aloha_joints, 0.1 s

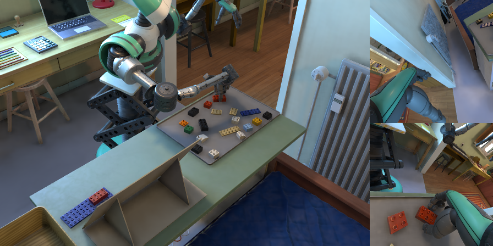R joints 90 27 -82 88 111 -74 -63, 462 28 29, 0 -1 -100, -50 87 0, 40, tips 15 19 125, 23 74 125, 6 74 125, -10 40 66, -22 39 60. L joints 7 56 56 129 75 -111 10, 362 436 213, 0 0 -100, -100 0 0, 96, tips 15 12 123, 21 -106 124, 4 -106 125, -13 -107 122, -28 -104 102. Torso joints 170. Base. Camera 876 -1442 1115, -29 71 -64, 92 38 1
[0.116, 0.976, 0.978, 2.252, 1.311, -1.929, 0.173, 1.00, 0.015, 0.012, 0.123, 0.021, -0.106, 0.124, 0.004, -0.106, 0.125, -0.013, -0.107, 0.122, -0.028, -0.104, 0.102, 1.565, 0.464, -1.431, 1.537, 1.935, -1.288, -1.107, 0.42, 0.015, 0.019, 0.125, 0.023, 0.074, 0.125, 0.006, 0.074, 0.125, -0.010, 0.040, 0.066, -0.022, 0.039, 0.060, 0.170, 0.000, 0.000, 0.000]

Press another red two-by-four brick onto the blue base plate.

[0.116, 0.976, 0.978, 2.252, 1.311, -1.929, 0.173, 1.00, 0.015, 0.012, 0.123, 0.021, -0.106, 0.124, 0.004, -0.106, 0.125, -0.013, -0.107, 0.122, -0.028, -0.104, 0.102, 1.561, 0.464, -1.432, 1.537, 1.932, -1.285, -1.109, 0.30, 0.015, 0.026, 0.125, 0.023, 0.069, 0.125, 0.006, 0.070, 0.125, -0.010, 0.040, 0.066, -0.022, 0.039, 0.060, 0.170, 0.000, 0.000, 0.000]
